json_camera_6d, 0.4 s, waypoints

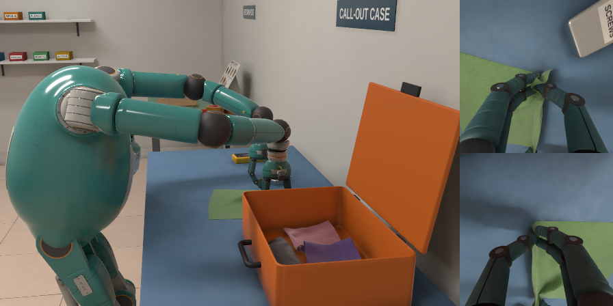R 143 161 1576, -1 97 26, -99 3 -14, 0, tips 0 -7 146, 12 6 146, -12 5 147. L 110 103 1790, -1 96 27, 99 -3 15, 0, tips 0 8 145, 12 -5 146, -12 -5 147. Base. Camera 1419, -1 -96 -27
{"right": {"position": [0.143, 0.161, 1.576], "rotation": [0.145, 0.259, -0.955, -0.989, 0.031, -0.141], "gripper": 0.000, "thumb": [0.000, -0.007, 0.146], "index": [0.012, 0.006, 0.146], "middle": [-0.012, 0.005, 0.147]}, "left": {"position": [0.110, 0.103, 1.790], "rotation": [-0.148, -0.264, 0.953, 0.989, -0.031, 0.145], "gripper": 0.000, "thumb": [0.000, 0.008, 0.145], "index": [0.012, -0.005, 0.146], "middle": [-0.012, -0.005, 0.147]}, "base": [0.000, 0.000, 0.000]}

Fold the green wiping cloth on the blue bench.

{"right": {"position": [0.147, 0.164, 1.577], "rotation": [0.143, 0.259, -0.955, -0.990, 0.036, -0.139], "gripper": 0.000, "thumb": [0.000, 0.016, 0.133], "index": [0.012, -0.010, 0.139], "middle": [-0.012, -0.013, 0.138]}, "left": {"position": [0.113, 0.105, 1.791], "rotation": [-0.149, -0.264, 0.953, 0.989, -0.038, 0.144], "gripper": 0.000, "thumb": [0.000, -0.014, 0.133], "index": [0.012, 0.012, 0.138], "middle": [-0.012, 0.013, 0.138]}, "base": [0.000, 0.000, 0.000]}
